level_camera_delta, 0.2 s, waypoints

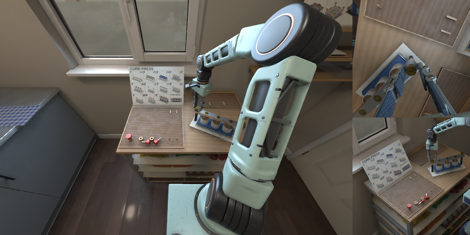R 139 522 545, 1 100 1, -55 0 83, 35. Base. Camera 1562, 0 76 65, 100 0 0

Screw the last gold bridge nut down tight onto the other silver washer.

R500500500500449500500 B500500500
